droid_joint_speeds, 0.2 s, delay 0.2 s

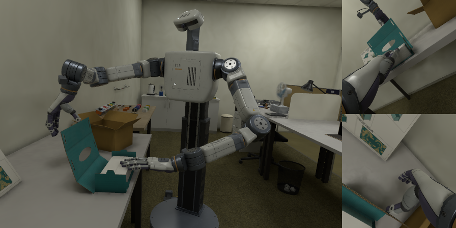R joints 75 35 -70 70 58 -96 89, 658 -269 168, -17 30 -94, 49 -80 -35, 92, tips 21 -8 122, 21 98 125, 4 98 125, -12 99 122, -28 99 105. L joints 33 30 -61 78 122 -22 -84, 553 9 -19, 25 -51 -82, -36 74 -57, 29, tips 56 -104 75, 27 -142 98, 4 -152 104, -18 -143 99, -40 -123 85. Torso joints 726. Base. Camera 1224 421 394, -90 -40 -18, -42 91 5

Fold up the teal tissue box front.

[-0.30, -0.12, 0.16, -0.13, 0.37, 0.14, -0.01, 0.08, 0.010, 0.006, 0.006, 0.000, 0.000, 0.000, 0.000, 0.000, 0.000, 0.000, 0.000, 0.000, 0.000, 0.000, 0.000, 0.00, 0.01, 0.00, 0.01, 0.00, 0.00, 0.00, 0.85, 0.000, 0.000, 0.000, 0.003, -0.005, -0.001, -0.001, -0.005, -0.005, 0.004, 0.005, 0.004, 0.000, 0.000, 0.000, 0.000, 0.000, 0.000, 0.00]
